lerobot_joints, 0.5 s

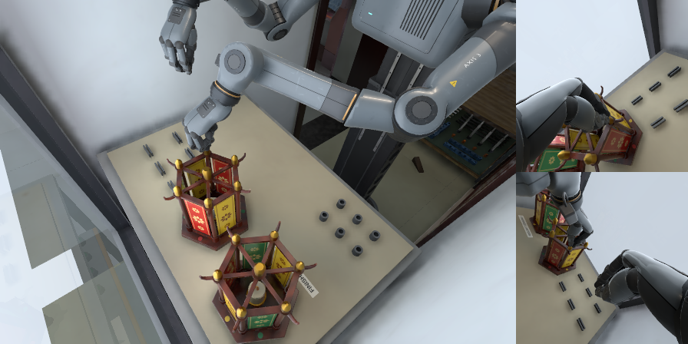R joints 22 31 2 114 45 -95 -6, 572 -269 338, 0 1 -100, 87 50 0, 0, tips 17 41 123, 24 53 125, 6 50 124, -13 41 61. L joints 56 11 -57 76 23 -78 63, 636 -90 246, -4 -1 -100, -100 7 4, 0, tips 17 -40 123, 24 -50 125, 6 -48 122, -13 -41 61. Torso joints 800. Base. Camera 827 353 748, -39 -47 -79, -80 60 4
{"right_j1.pos": 21.6, "right_j2.pos": 30.7, "right_j3.pos": 1.9, "right_j4.pos": 114.1, "right_j5.pos": 45.3, "right_j6.pos": -94.6, "right_j7.pos": -6.1, "right_grip.pos": 0, "right_thumb_x.pos": 16.6, "right_thumb_y.pos": 41.4, "right_thumb_z.pos": 122.9, "right_index_x.pos": 24.0, "right_index_y.pos": 52.6, "right_index_z.pos": 124.6, "right_middle_x.pos": 5.6, "right_middle_y.pos": 50.0, "right_middle_z.pos": 123.8, "right_ring_x.pos": -13.3, "right_ring_y.pos": 41.5, "right_ring_z.pos": 60.7, "left_j1.pos": 56.3, "left_j2.pos": 11.1, "left_j3.pos": -57.0, "left_j4.pos": 76.2, "left_j5.pos": 23.0, "left_j6.pos": -78.1, "left_j7.pos": 63.2, "left_grip.pos": 0, "left_thumb_x.pos": 16.7, "left_thumb_y.pos": -40.5, "left_thumb_z.pos": 123.4, "left_index_x.pos": 23.7, "left_index_y.pos": -49.7, "left_index_z.pos": 124.5, "left_middle_x.pos": 5.6, "left_middle_y.pos": -48.1, "left_middle_z.pos": 122.5, "left_ring_x.pos": -13.3, "left_ring_y.pos": -40.6, "left_ring_z.pos": 61.3, "t1.pos": 800.2, "forward.pos": 0.0, "left.pos": 0.0, "turn_left.pos": 0.0}

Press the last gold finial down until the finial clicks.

{"right_j1.pos": 22.4, "right_j2.pos": 30.7, "right_j3.pos": 1.6, "right_j4.pos": 112.8, "right_j5.pos": 45.4, "right_j6.pos": -94.4, "right_j7.pos": -6.3, "right_grip.pos": 0, "right_thumb_x.pos": 17.6, "right_thumb_y.pos": 44.4, "right_thumb_z.pos": 122.0, "right_index_x.pos": 24.0, "right_index_y.pos": 49.8, "right_index_z.pos": 123.9, "right_middle_x.pos": 5.6, "right_middle_y.pos": 49.3, "right_middle_z.pos": 123.4, "right_ring_x.pos": -13.4, "right_ring_y.pos": 41.7, "right_ring_z.pos": 60.7, "left_j1.pos": 55.4, "left_j2.pos": 10.4, "left_j3.pos": -58.1, "left_j4.pos": 73.1, "left_j5.pos": 23.2, "left_j6.pos": -75.9, "left_j7.pos": 63.0, "left_grip.pos": 0, "left_thumb_x.pos": 17.7, "left_thumb_y.pos": -47.5, "left_thumb_z.pos": 121.3, "left_index_x.pos": 23.7, "left_index_y.pos": -46.3, "left_index_z.pos": 123.7, "left_middle_x.pos": 5.6, "left_middle_y.pos": -48.3, "left_middle_z.pos": 122.9, "left_ring_x.pos": -13.2, "left_ring_y.pos": -40.5, "left_ring_z.pos": 61.3, "t1.pos": 798.6, "forward.pos": 0.1, "left.pos": 0.0, "turn_left.pos": 0.0}
